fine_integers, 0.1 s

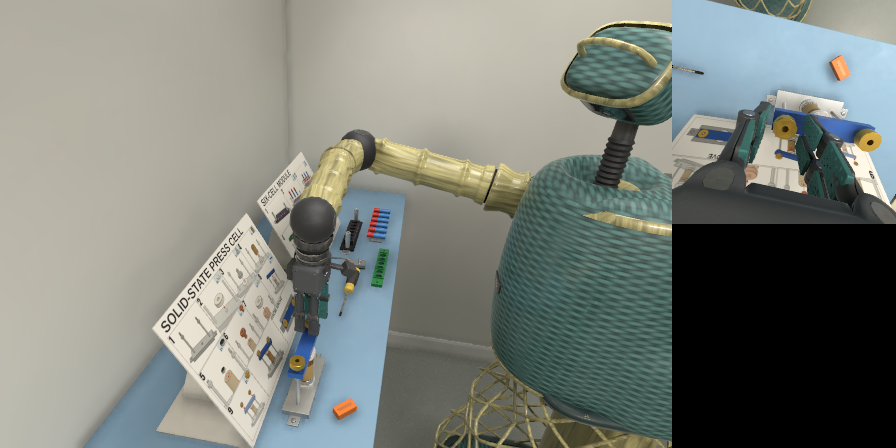R 597 184 144, 1 1 -100, 11 99 1, 44. Base. Camera 432 856 737, 15 -87 -47, -98 -19 3
59659,18398,14404,1670,31306,151,4439,0,0,0

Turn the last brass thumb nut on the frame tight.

59599,18492,14370,-5221,30883,108,4442,9,0,2
